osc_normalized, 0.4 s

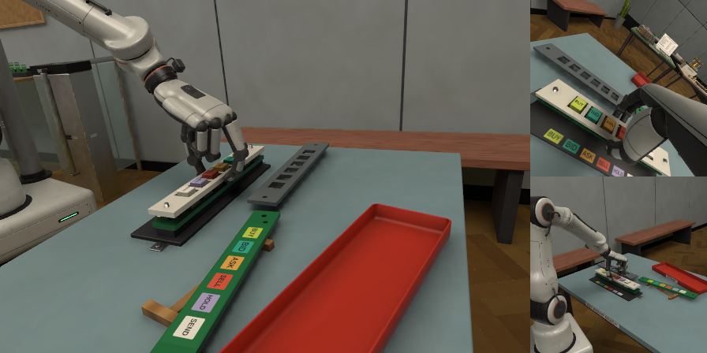R 517 276 911, 0 0 -100, 98 19 0, 51, tips 22 29 176, 34 101 178, 9 101 178, -15 61 79, -31 60 72. Base. Camera 1041 -253 1182, -56 74 -37, 82 57 -9

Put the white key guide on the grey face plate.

[0.003, -0.002, 0.138, 0.000, 0.000, 0.000, 0.47, 0.000, 0.000, 0.000, 0.000, 0.000, 0.000, 0.000, 0.000, 0.000, 0.000, 0.000, 0.000, 0.000, 0.000, 0.000, 0.000, 0.000, 0.000]
